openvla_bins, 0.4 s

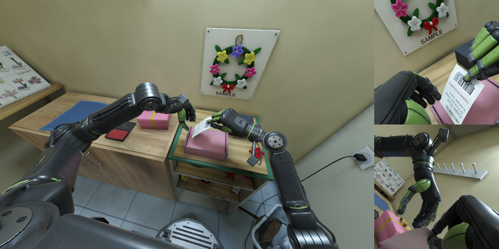R 95 -7 514, -62 1 78, -56 -71 -43, 0, tips 15 40 123, 17 51 125, 7 45 63, -10 42 56, -22 42 51. L 11 -5 531, 33 74 59, -45 67 -59, 40, tips 15 -19 124, 21 -74 125, 4 -75 125, -13 -75 121, -28 -77 109. Base. Camera 1345, 0 -70 -71

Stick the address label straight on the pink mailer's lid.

127 128 128 131 126 130 0 128 128 128 128 128 128 128 128 128 128 128 128 128 128 128 128 128 128 128 128 128 106 128 128 128 128 128 128 128 128 128 128 128 128 128 128 128 128 128 128
